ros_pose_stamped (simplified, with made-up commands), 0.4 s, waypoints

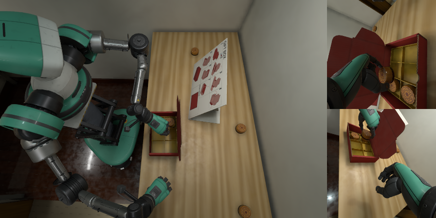R 550 -326 929, 1 0 -100, 50 86 0, 20, tips 15 29 124, 21 64 125, 4 64 125, -13 65 122, -27 67 109. L 519 -43 899, 25 35 -90, -82 57 -1, 35, tips 15 -11 124, 15 -79 125, 6 -45 62, -10 -43 56, -22 -42 51. Base. Camera 597 -298 1758, -11 39 -92, 98 21 -3
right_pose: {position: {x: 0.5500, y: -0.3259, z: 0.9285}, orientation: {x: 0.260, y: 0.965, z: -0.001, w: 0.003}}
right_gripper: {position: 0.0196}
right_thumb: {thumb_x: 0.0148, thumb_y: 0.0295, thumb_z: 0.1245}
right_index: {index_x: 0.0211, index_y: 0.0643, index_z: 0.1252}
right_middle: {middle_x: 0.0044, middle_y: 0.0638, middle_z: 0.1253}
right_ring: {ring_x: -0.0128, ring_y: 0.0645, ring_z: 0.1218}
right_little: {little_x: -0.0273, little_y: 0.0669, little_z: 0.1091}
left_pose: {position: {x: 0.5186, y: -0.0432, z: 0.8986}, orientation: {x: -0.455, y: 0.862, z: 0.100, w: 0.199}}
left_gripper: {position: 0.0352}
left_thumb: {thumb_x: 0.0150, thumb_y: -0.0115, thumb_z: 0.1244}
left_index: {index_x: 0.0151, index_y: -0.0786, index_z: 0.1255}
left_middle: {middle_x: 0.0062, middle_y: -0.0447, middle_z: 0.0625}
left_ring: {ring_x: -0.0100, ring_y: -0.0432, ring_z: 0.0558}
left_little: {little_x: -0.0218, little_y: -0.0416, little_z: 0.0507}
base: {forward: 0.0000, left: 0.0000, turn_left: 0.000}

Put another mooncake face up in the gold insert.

right_pose: {position: {x: 0.5497, y: -0.3255, z: 0.9288}, orientation: {x: 0.260, y: 0.965, z: -0.001, w: 0.003}}
right_gripper: {position: 0.0199}
right_thumb: {thumb_x: 0.0149, thumb_y: 0.0288, thumb_z: 0.1245}
right_index: {index_x: 0.0211, index_y: 0.0639, index_z: 0.1251}
right_middle: {middle_x: 0.0044, middle_y: 0.0636, middle_z: 0.1251}
right_ring: {ring_x: -0.0128, ring_y: 0.0646, ring_z: 0.1218}
right_little: {little_x: -0.0273, little_y: 0.0670, little_z: 0.1091}
left_pose: {position: {x: 0.5216, y: -0.0554, z: 0.8958}, orientation: {x: -0.454, y: 0.863, z: 0.096, w: 0.201}}
left_gripper: {position: 0.0201}
left_thumb: {thumb_x: 0.0152, thumb_y: -0.0241, thumb_z: 0.1233}
left_index: {index_x: 0.0161, index_y: -0.0669, index_z: 0.1242}
left_middle: {middle_x: 0.0062, middle_y: -0.0447, middle_z: 0.0624}
left_ring: {ring_x: -0.0101, ring_y: -0.0435, ring_z: 0.0557}
left_little: {little_x: -0.0211, little_y: -0.0408, little_z: 0.0514}
base: {forward: 0.0001, left: 0.0000, turn_left: 0.000}
